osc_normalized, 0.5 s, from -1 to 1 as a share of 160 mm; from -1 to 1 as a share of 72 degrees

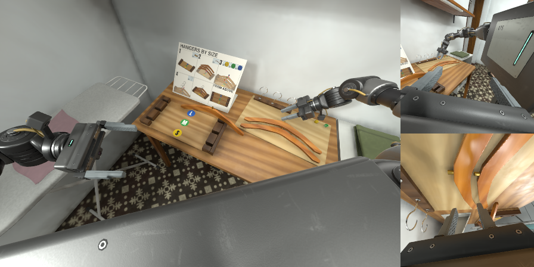R 478 -562 91, 33 56 -76, -89 45 -5, 44. L 299 130 347, -20 -97 -12, -98 21 -6, 110. Base. Camera 118 -16 644, 52 -12 -84, -22 -97 0

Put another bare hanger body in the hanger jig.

[-0.024, -0.078, -0.008, 0.030, 0.016, -0.008, 0.19, 0.000, 0.000, 0.000, 0.000, 0.000, 0.000, -1.00, 0.000, 0.000, 0.000]
